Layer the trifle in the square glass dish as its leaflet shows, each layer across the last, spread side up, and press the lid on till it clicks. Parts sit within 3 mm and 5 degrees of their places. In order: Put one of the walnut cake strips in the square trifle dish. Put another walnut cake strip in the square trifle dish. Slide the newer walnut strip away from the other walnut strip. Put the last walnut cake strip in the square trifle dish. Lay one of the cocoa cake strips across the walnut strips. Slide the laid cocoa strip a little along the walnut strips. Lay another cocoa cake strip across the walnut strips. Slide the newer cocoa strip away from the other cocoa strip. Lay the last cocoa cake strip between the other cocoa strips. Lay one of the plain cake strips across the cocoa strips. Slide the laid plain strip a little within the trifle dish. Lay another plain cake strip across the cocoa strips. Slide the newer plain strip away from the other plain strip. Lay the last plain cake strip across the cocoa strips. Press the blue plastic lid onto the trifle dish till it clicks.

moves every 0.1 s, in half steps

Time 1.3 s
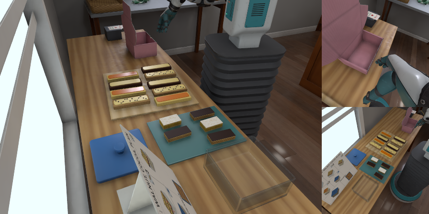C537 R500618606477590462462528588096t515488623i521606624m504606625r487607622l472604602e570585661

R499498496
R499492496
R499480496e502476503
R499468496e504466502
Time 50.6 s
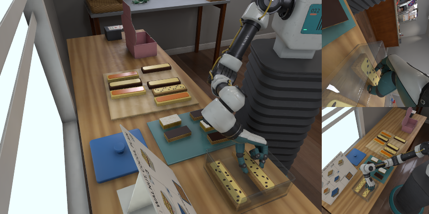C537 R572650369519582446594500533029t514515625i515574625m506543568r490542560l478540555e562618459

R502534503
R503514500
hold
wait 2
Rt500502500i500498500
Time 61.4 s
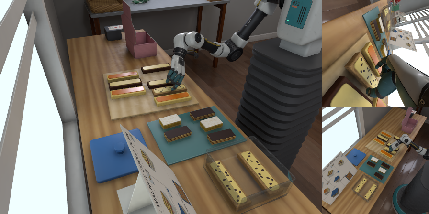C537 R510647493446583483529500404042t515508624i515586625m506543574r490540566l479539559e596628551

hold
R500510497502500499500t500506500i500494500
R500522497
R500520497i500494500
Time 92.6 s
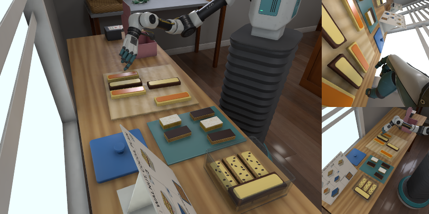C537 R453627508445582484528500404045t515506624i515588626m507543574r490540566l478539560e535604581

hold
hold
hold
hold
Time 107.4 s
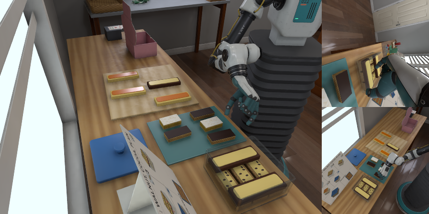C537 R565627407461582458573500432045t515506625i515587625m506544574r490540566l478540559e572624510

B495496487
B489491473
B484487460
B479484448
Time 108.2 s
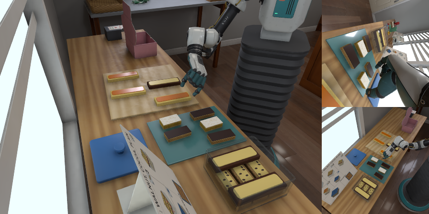C537 R524628458450582471550500413045t515506625i515587625m506544574r490540566l478540559e561624551

B470478427
B473479432
R504496499 B476482439
B480485449
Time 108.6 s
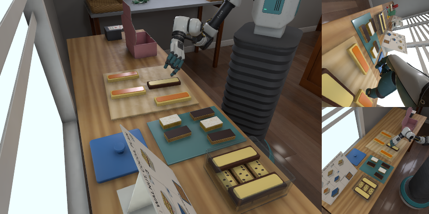C537 R507627498445582481532500405045t515506625i515587625m506544574r490540566l478540559e562624582

B485488462
B491492476
hold
hold
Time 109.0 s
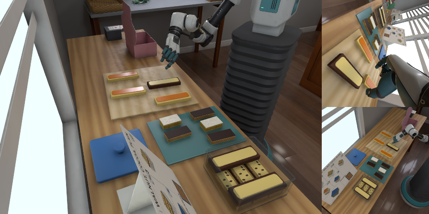C537 R503627511444582484526500404045t515506625i515587625m506544574r490540566l478540559e563624594

hold
hold
hold
hold
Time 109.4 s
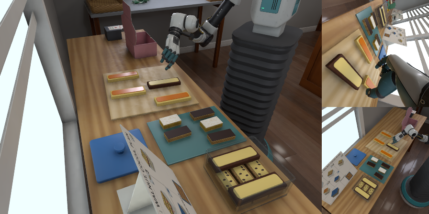C537 R503627510444582485526500404045t515506625i515587625m506544574r490540566l478540559e563624594

hold
hold
hold
R502518499
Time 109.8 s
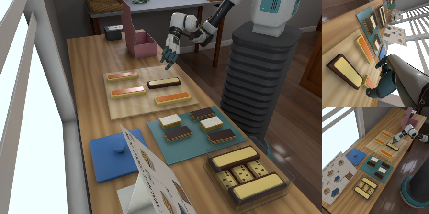C537 R503628510444582485526500404045t515506625i515587625m506544574r490540566l478540559e563624594

R502540499500500497500
R502566499502500496500
R502578499502500496500
R503570500
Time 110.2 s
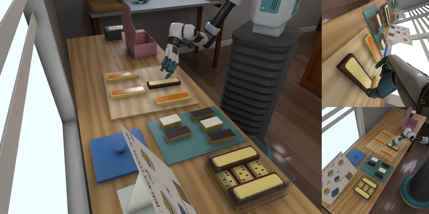C537 R503642510447583486526500404045t515506625i515587625m506544574r490540566l478540559e568627595

R503552500
R503528500
hold
hold
hold
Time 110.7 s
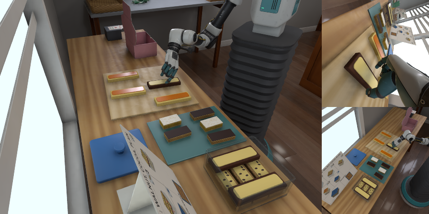C537 R503647510446583486526500404045t515506625i515587625m506544574r490540566l478540559e571628595

R500510500t500504500i500494500
R498522501
R501522502499502498500i500494500
R503510500t500503500i500495500
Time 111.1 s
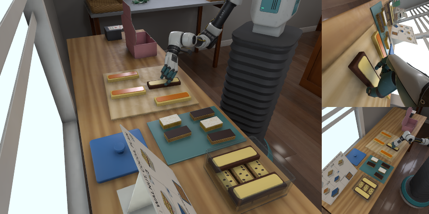C537 R503651510447583486526500403038t515510625i515581625m506544574r490540566l478540559e571628596

R503502500500500500500t500503500i500495500
Rt500503500i500501500
Rt500503500i500502500
Rt500499500
Rt500503500i500494500m500500499r500500499l501500499
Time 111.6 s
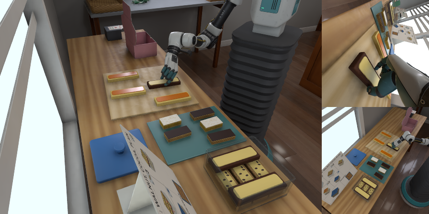C537 R503651510447583486526500403036t515512625i515581625m506544574r490540566l478540559e572629596

Rm500500497r500500497l501500498
Rt500504500i500494500l500500497
Rt501505500m500500497r500500497
Rm500500497r500500497l500500498
R502494499t500505499i500495499r500501498
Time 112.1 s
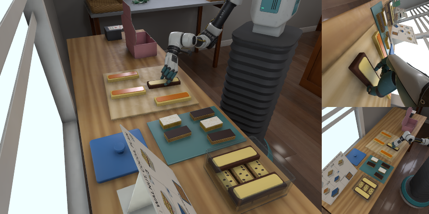C537 R503651510447583486526500403033t515513625i515577625m506544569r490540562l478540556e572629596

R502474499m500500498
R500450497
R495420489500504500500
R488402477500508500500
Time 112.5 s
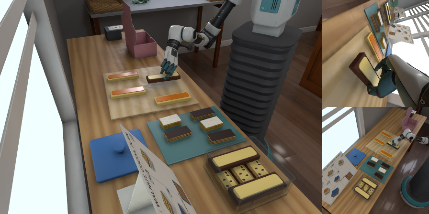C537 R502640509447583486524500403032t515514624i515576625m506544568r490541561l479540555e569627595

R473406450500518500500
R460432425500528500500
R447458405500534500500
R443476398501536502500t500505500i501496500r500500499l500501499
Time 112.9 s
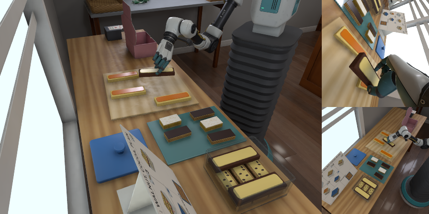C537 R492628494446584497505500400031t515514624i515576625m506544568r490541561l479540555e566624570

R443490398501538502500
R445494401501536502500
R458496422500528503500
R470494445500520503500
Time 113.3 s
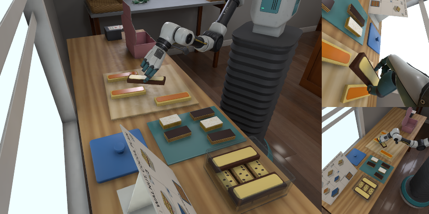C537 R482628477446584510483500401030t515515624i515576625m506544568r490541560l478541555e566613546

R487496472500512503500
R497496490
hold
Rt499504500i500495500
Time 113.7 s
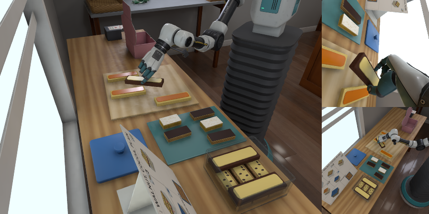C537 R480627474446583511479500402030t515515624i515576625m506544568r490541560l478541555e566610542

hold
hold
hold
hold
R506496501
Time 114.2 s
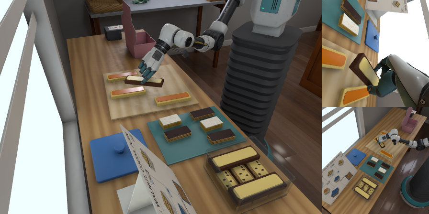C537 R480628474446583511479500402030t514515625i515575626m506544568r490541560l478541555e566610542

hold
hold
hold
R503496500 B501501503
B505505513
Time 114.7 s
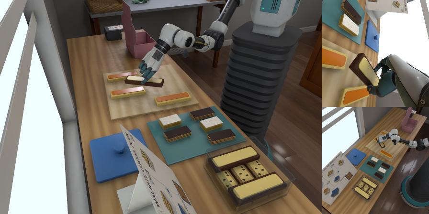C537 R481628474446583511480500402030t514515625i515575626m506544568r490541560l478541555e566610542

B511510527
B516515541
B520520553
B524524563
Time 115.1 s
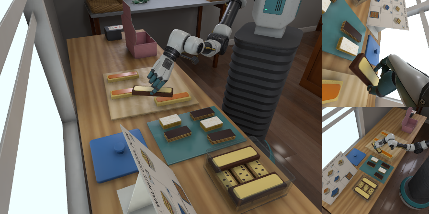C537 R493627448445583505491500400030t514515625i515575626m506544568r490541560l478541555e571610524

B526526569
B527528574
B527528574
B527527573
